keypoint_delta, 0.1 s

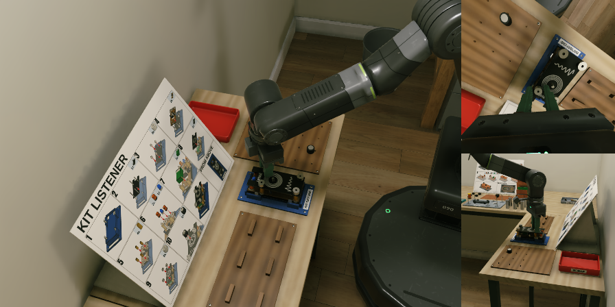R 16 929 699, 0 100 0, 31 0 -95, 22. Camera 995, -6 78 63, 100 8 0

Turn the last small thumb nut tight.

R500500500482500487519500511
